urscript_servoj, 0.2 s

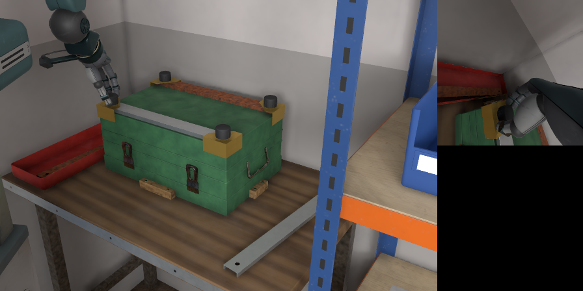R joints 12 52 129 -41 -23, 496 -92 201, 4 -25 -97, 99 11 1, 37, tips 15 21 125, 21 73 125, 4 73 126. Torso joints 794. Base. Camera -583 -465 634, 88 9 -46, 9 -100 -1
servoj([0.2109, 0.8991, 2.2519, -0.7107, -0.4010])
rq_move(157)
set_thumb([0.015, 0.021, 0.125])
set_index([0.021, 0.073, 0.125])
set_middle([0.004, 0.073, 0.126])
set_torso([0.794])
set_base([0.000, 0.000, 0.0000])

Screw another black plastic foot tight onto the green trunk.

servoj([0.2059, 0.9014, 2.2514, -0.7124, -0.4677])
set_middle([0.004, 0.072, 0.126])
set_base([0.000, 0.000, 0.0004])
